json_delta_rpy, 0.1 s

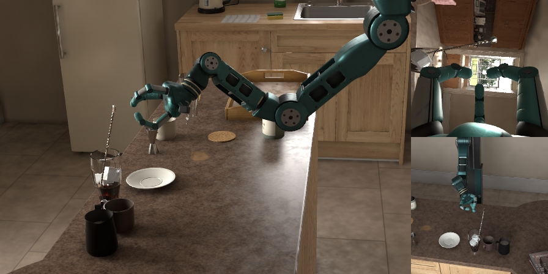R 735 192 309, 88 47 -7, 27 -38 88, 30, tips 0 -23 137, 20 12 137, -20 12 137. Camera 191 1840 902, 19 -91 -37, -98 -19 -5

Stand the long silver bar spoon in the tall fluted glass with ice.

{"done": true}
